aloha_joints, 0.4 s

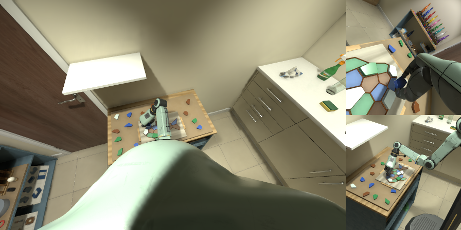R joints 1 17 82 40 -100 -110, 562 117 91, 21 8 -97, -36 93 0, 23, tips 20 27 149, 20 84 150, 8 53 76, -14 51 68. Torso joints 751. Base. Camera 98 -12 936, 52 -9 -85, -17 -99 0
[0.021, 0.289, 1.427, 0.692, -1.744, -1.918, 0.20, 0.020, 0.027, 0.149, 0.020, 0.084, 0.150, 0.008, 0.053, 0.076, -0.014, 0.051, 0.068, 0.751, 0.000, 0.000, 0.000]

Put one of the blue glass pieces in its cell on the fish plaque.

[0.083, 0.377, 1.275, 0.623, -1.953, -2.285, 0.06, 0.020, 0.034, 0.147, 0.021, 0.076, 0.149, 0.008, 0.053, 0.077, -0.014, 0.051, 0.068, 0.751, 0.000, 0.000, 0.000]
